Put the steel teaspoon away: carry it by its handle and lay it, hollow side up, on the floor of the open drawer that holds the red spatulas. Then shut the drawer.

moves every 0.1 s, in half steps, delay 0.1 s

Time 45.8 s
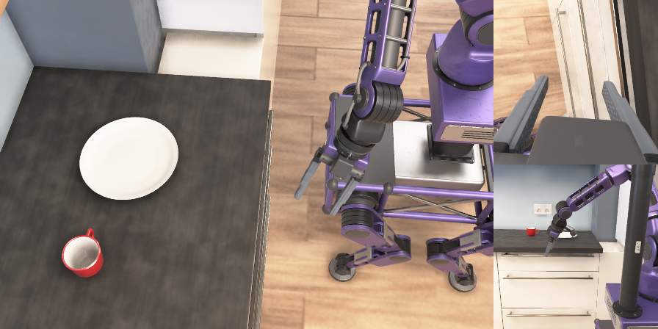C558 R528748381464589472410474534064e570645471

hold
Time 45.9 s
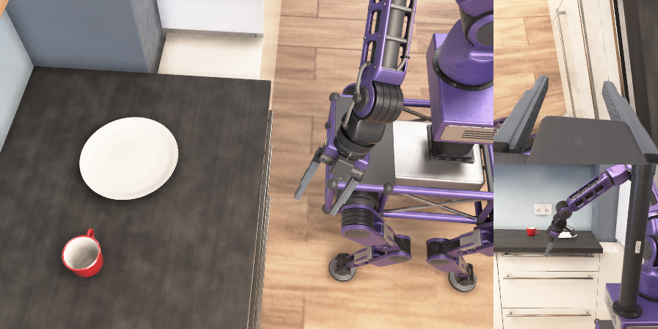C558 R528748381464589472410474534064e570645471

hold
hold
hold
hold
hold
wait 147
done
